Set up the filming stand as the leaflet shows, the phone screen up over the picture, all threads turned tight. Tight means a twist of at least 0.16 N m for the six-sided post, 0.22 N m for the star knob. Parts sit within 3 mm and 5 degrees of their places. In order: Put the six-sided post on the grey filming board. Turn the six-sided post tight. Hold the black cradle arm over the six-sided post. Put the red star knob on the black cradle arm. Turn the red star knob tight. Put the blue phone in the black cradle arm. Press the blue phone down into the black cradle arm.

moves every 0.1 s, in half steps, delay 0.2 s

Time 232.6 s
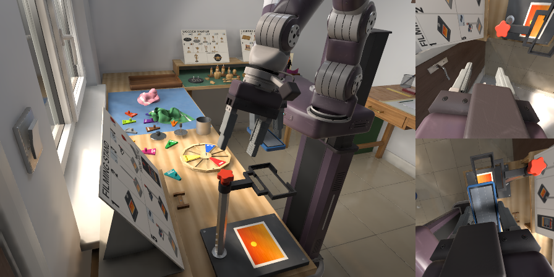C529 R546586405506594467405495469058e556495480 L519571365475594476594529516056e575481421

R493562433
R489552461
R492532483
R497514495 L503496505
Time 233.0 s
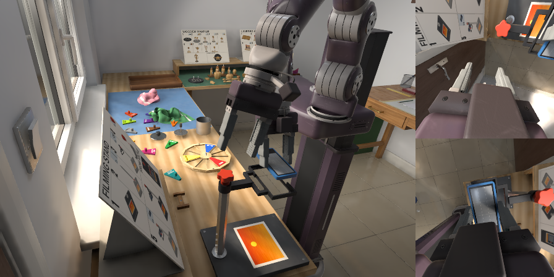C529 R547597390506594467405496469058e555508468 L518571365475594476594529516056e575481421

R500506500
hold
hold
hold
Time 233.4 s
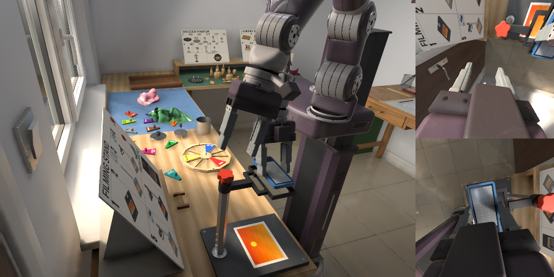C529 R546600389506594466405495469058e555510467 L519571365475594476594529516056e575480421

R501498502
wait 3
R501500502
R501502504
R501504504
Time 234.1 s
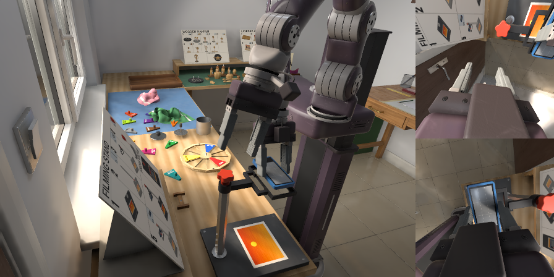C529 R546600389506594466405495469058e555510467 L518571365475594476594529516056e575480421

R501506504
R501506504
R501506502
R501506502
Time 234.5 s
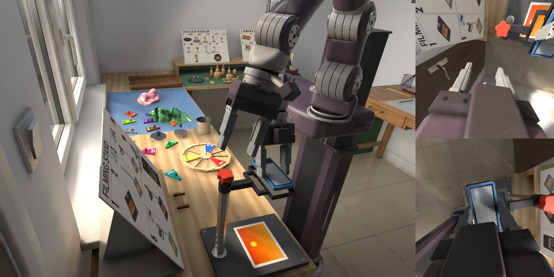C529 R546601389506594466405495469058e555511466 L518571365475594476594529516056e575480421

R501504502
R501504502
R501504502
R501504502
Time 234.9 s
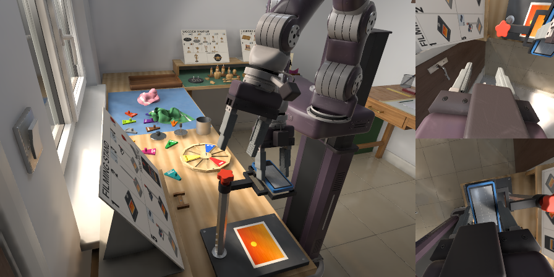C529 R546603389506594466405495469058e555512466 L518571365475594476594529516056e575480421

R501504504
R503504505
R503504503
R501504502
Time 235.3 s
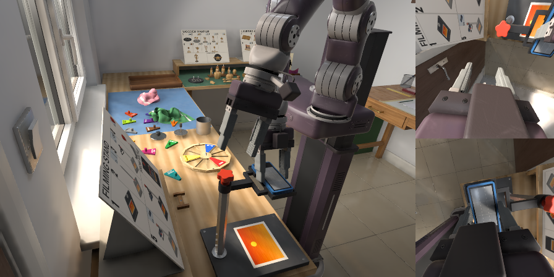C529 R546604389506594466405495469058e554512466 L518571365475594476594529516056e575480421

R501496502
R501496502
hold
hold
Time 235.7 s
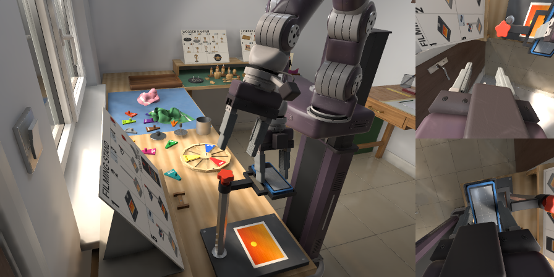C529 R546604389506594466405495469058e554513466 L518571365475594476594529516056e575481421

hold
hold
R501494502
R501492502
hold
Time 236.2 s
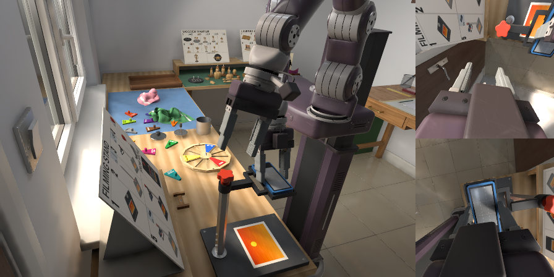C529 R546604389506594466405495469058e554512466 L518571365475594476594529516056e575480421

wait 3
R501498504
R501500504
R501502504
R503504503
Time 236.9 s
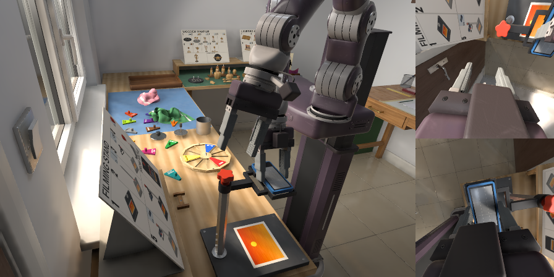C529 R546604389506594466405495469058e554512466 L518571365475594476594529516056e575480421

R503504503
R501504502
R501496502
hold
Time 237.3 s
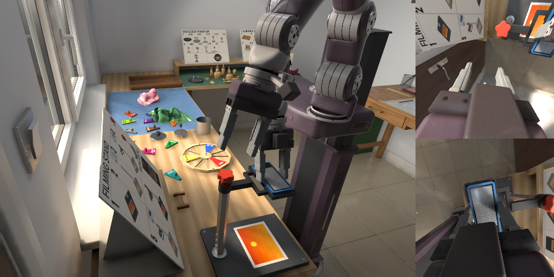C529 R546605389506594466405495469058e554513466 L518571365475594476594529516056e575480421

hold
hold
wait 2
R501494502
R501492502
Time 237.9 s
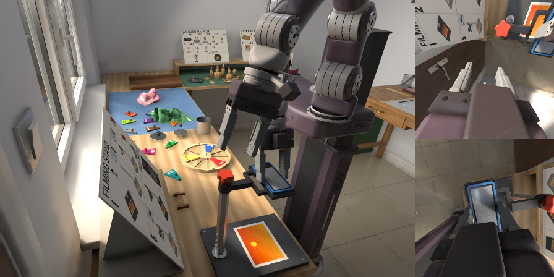C529 R546604389506594466405495469058e554512466 L518571365475594476594529516056e575480421

hold
hold
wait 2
R501498504498502501500
R501500504
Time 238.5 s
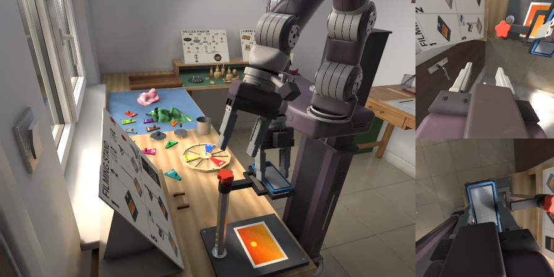C529 R546604389506594466405495469058e554512466 L518571365475594476594529516056e575480421

R503502503
R503504503
R501504502
R501504504
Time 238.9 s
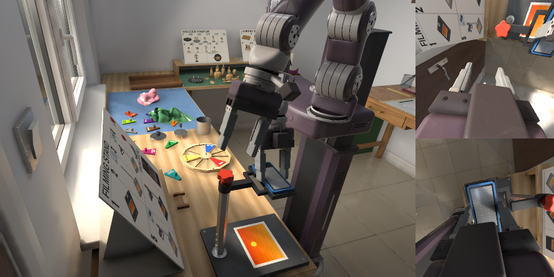C529 R546604389505594465405494470058e555512466 L519571365475594476594529516056e575480421

R501498502
hold
hold
hold
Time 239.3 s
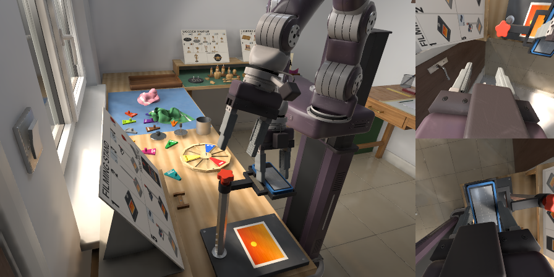C529 R546604389505594465405494470058e555512466 L518571365475594476594529516056e575481421

hold
hold
R501498502500500500510
R501498504500500500508
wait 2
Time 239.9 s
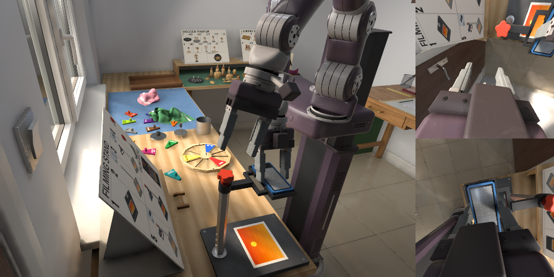C529 R546604389505594466405494470068e555512466 L518571365475594476594529516056e575480421

hold
R501494502
R500488506
R499474512
R499460518
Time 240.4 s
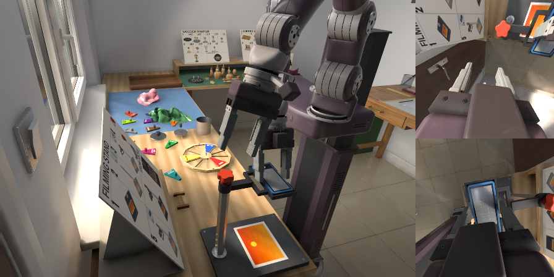C529 R546604389505594466405494470066e555512466 L518571365475594476594529516056e575481421

R495440532
R491424545
R489416559
R488416563
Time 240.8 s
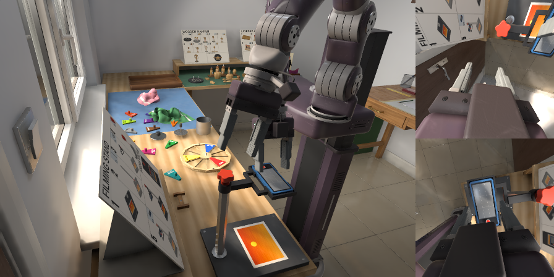C529 R545594394505594465405494470066e555502473 L518571365475594476594529516056e575480421

R491436552
R494460534
R497482516
hold
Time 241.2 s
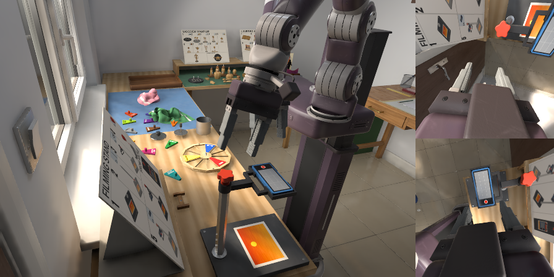C529 R543581404505593465405494470066e555493483 L518571365475594476594529516056e575481421

hold
hold
hold
hold
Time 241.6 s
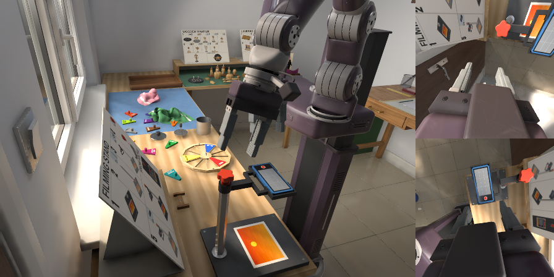C529 R543579406505594466405494470066e555491485 L518571365475594476594529516056e575481421

hold
hold
hold
hold
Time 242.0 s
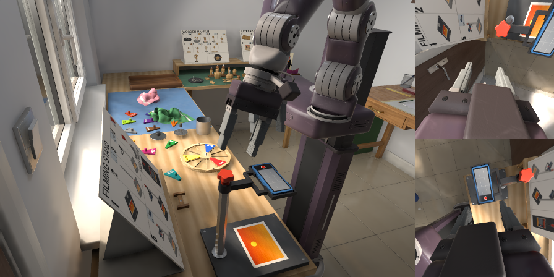C529 R543579406505594466405494470066e555491484 L518571365475594476594529516056e575481421

hold
hold
hold
hold
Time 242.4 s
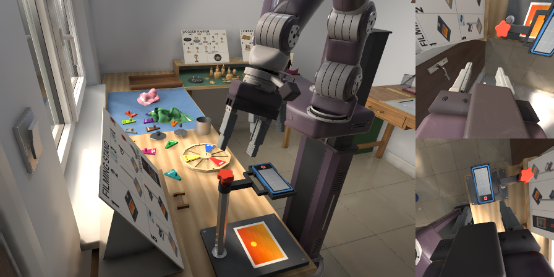C529 R543579406505594466405494470066e555491484 L518571365475594476594529516056e575481421

hold
hold
hold
hold
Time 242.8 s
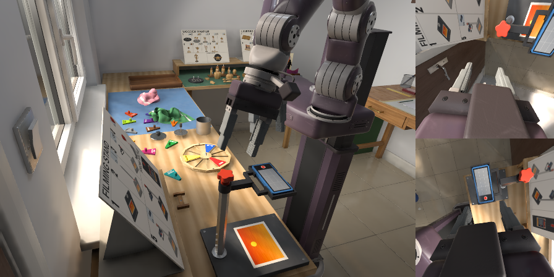C529 R543579406505594466405494470066e555491484 L518571365475594476594529516056e575481421

done
